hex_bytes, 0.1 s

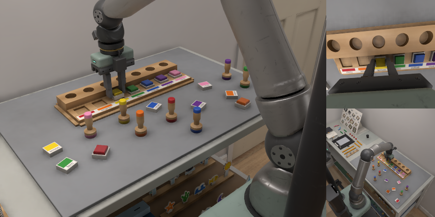R -142 467 887, 0 100 0, 77 0 63, 32. Camera 1371, -1 51 86, 100 1 0

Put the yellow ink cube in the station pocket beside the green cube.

80080081A800800800CCF
